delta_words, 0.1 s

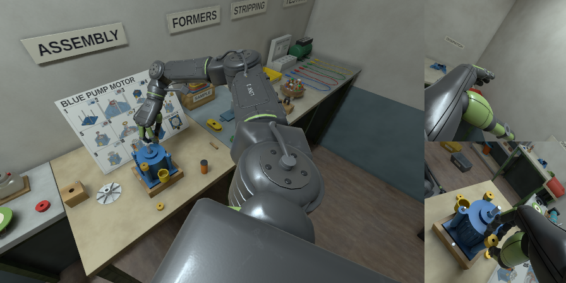R -205 464 476, -3 100 -7, -45 -7 -89, 10, tips 10 34 122, 31 57 124, 5 62 124, -10 40 60, -21 39 54. L -515 16 -210, -75 16 64, 66 29 69, 96, tips 15 12 123, 21 -106 124, 4 -106 125, -13 -107 122, -28 -104 102. Base. Head -65 45. Camera 1427, 0 71 70, 100 0 0

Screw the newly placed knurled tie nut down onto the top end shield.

R right 1 near 1 cw 27 close 10t511519494i490492497m500491497r500501497l500501498 L right 0 tipaway 0 B500500500
